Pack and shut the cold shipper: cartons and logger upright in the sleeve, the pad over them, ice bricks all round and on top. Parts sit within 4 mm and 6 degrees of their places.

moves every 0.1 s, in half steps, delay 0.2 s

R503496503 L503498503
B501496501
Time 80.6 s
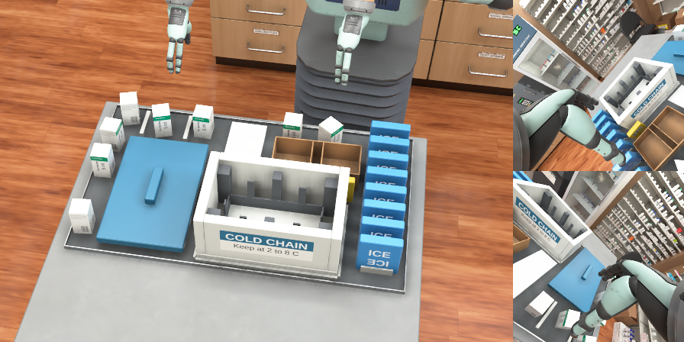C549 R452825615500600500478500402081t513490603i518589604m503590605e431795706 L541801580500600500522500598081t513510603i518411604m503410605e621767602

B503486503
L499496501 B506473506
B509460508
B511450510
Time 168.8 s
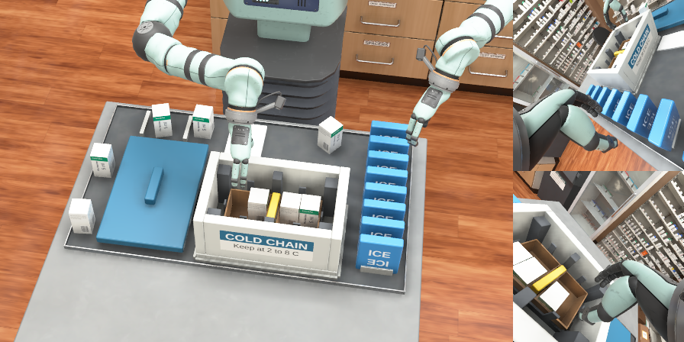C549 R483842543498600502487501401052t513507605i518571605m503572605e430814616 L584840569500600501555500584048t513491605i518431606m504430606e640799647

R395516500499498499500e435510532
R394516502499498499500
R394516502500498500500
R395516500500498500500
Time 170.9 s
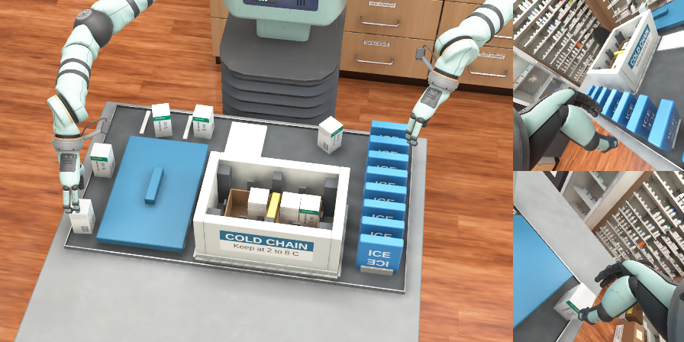C549 R397862540500600500494500400052t513507605i518571605m503572605e399824637 L584840569500600501555500584048t513491605i518431606m504430606e641799647

R503498503
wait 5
R501496501
hold
R500496503
hold
hold
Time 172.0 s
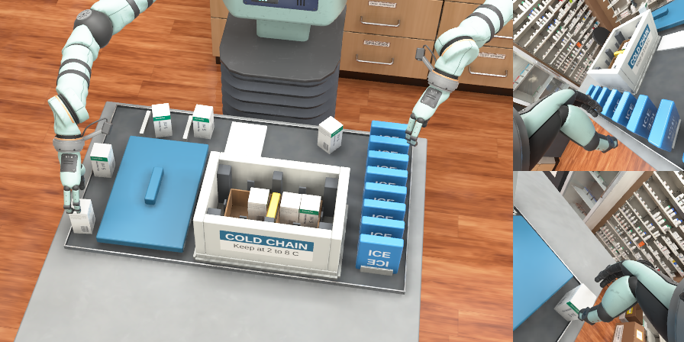C549 R398862540500600500494500400052t513507605i518571605m503572605e399824637 L584840569500600501555500584048t513491605i518431606m504430606e641799647

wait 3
R500516503
R500534500
R500538500
R500532503
R500518503
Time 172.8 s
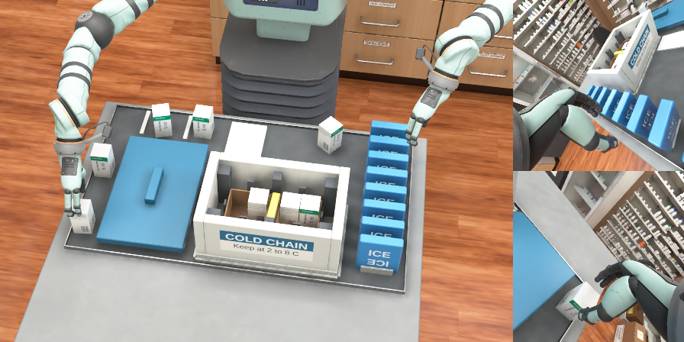C549 R398867540500600500494500400052t513507605i518571605m503572605e400827637 L584840569500600501555500584048t513491605i518431606m504430606e641799647

hold
hold
hold
hold
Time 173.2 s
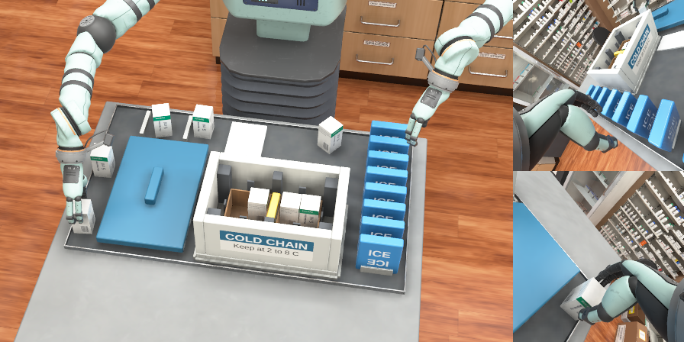C549 R398871540500600500494500400052t513507605i518571605m503572605e401828637 L584840569500600501555500584048t513491605i518431606m504430606e641799647

Rt500504500i500495500m500495500
hold
Rt500504500i500495500m500495500
Rt500504500i500495500m500495500
Rt500504500i500495500m500495500
Rt500504500i500495500m500495500
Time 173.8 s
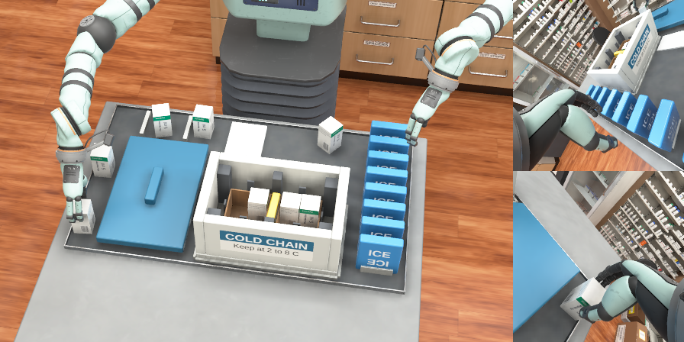C549 R398871540500600500494500400044t513511605i518566605m503567605e401828637 L584840569500600501555500584048t513491605i518431606m504430606e641799647

Rt500500499i500499500m500499500
Rt500505499i499497499m500499499
Rt500511499i499495499m500498499
Rt500514499i499493499m501496499
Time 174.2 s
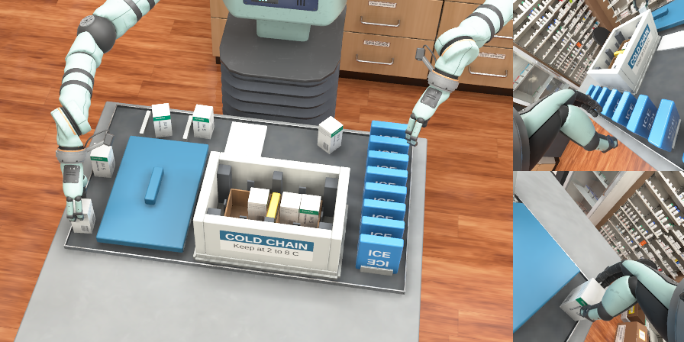C549 R398871540500600500494500400040t513511605i518563606m503564606e401828637 L584840569500600501555500584048t513491605i518431606m504430606e641799647

Ri500493499
Rt501513498i500491499m500494499
Rt501512498
hold
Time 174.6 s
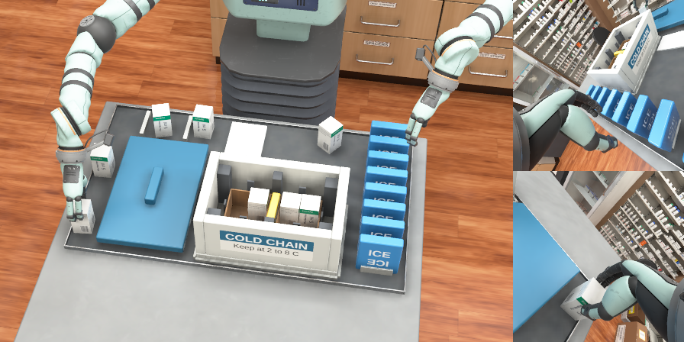C549 R398871540500600500494500400037t513514605i518563605m504564605e401828637 L584840569500600501555500584048t513491605i518431606m504430606e641799647

hold
R500478503
R503456503
R512436505
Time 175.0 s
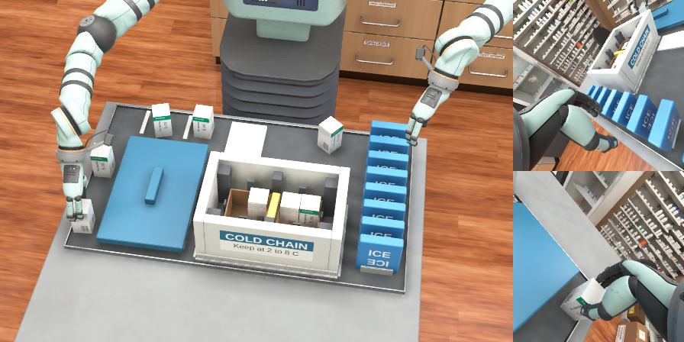C549 R398871540500600500494500400037t513513605i518562605m503563605e400828637 L584840569500600501555500584048t513491605i518431606m504430606e641799647

R527426506
R552428504500502500500
R578438505
R592448506500502500500
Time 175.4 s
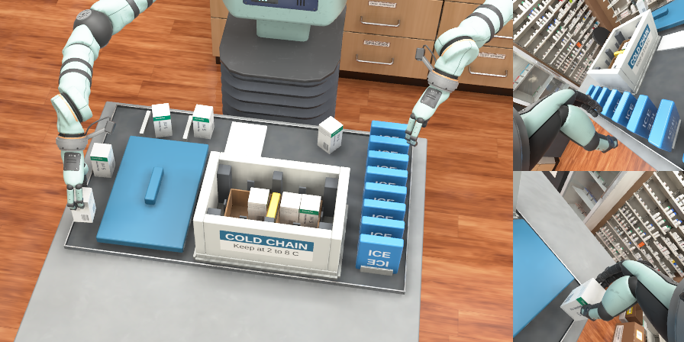C549 R402857540500600500493500400037t513513605i518562605m503563605e399822636 L584840569500600501555500584048t513491605i518431606m504430606e641799647

R595454506500504500500
R597456506e521476473
R597458506501502499500
R597458506501502499500
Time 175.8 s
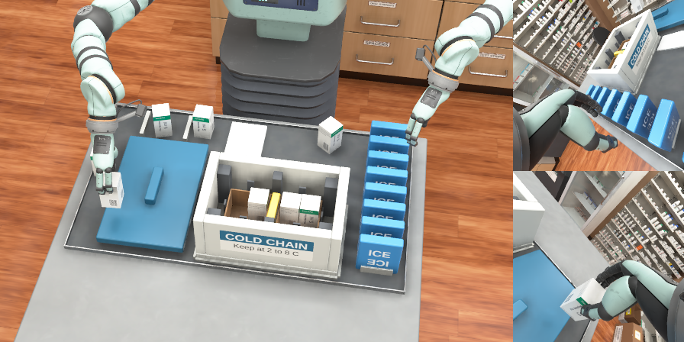C549 R422847541499600500491500400037t513513605i518562605m503563605e402818633 L584840569500600501555500584048t513491605i518431606m504430606e640799647

R597456506500504500500
R597456506
R597458506499502499500
R596458508500504497500
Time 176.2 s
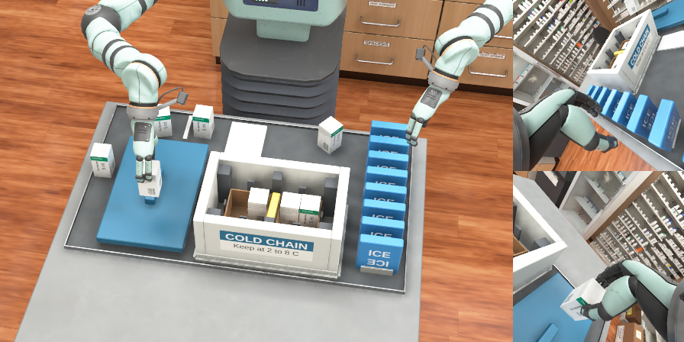C549 R444838542499600500488500401037t513513605i518562605m503563605e410813626 L584840569500600501555500584048t513491605i518431606m504430606e640799647

R595458506
R595462506500502500500
R593474508500502500500
R585498507499502499500
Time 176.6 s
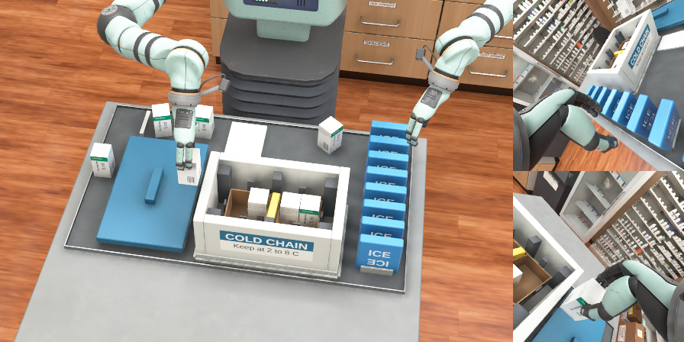C549 R465829543500600500486500401037t513513605i518562605m503563605e422806619 L584840569500600501555500584048t513491605i518431606m504430606e640799647

R572524505499502499500
R548544505
R527556506500502500500
R511552503
